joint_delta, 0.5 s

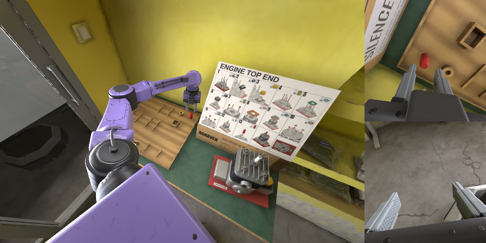R joints 17 26 51 51 -58 -51 36, -101 -287 486, -82 0 -57, 0 100 0, 94. L joints 70 66 104 80 -66 -102 -95, 539 454 909, 1 0 -100, -65 76 0, 34. Torso joints 777. Base. Head 48 50. Camera 101 57 1489, 43 47 -77, 74 -68 0

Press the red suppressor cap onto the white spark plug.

R501500500501500499501500 L486484490480492524477500 B500500500
